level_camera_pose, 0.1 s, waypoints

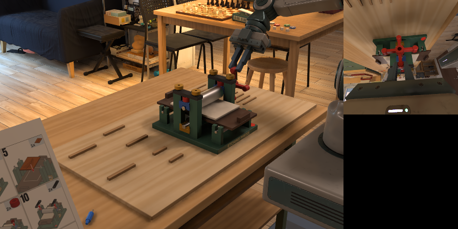R 193 446 1299, -48 70 -53, 74 0 -67, 17. Base. Camera 615, -1 42 91, 100 2 0
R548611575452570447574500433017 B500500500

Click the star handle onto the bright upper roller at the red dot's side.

R546611573452570447574500433000
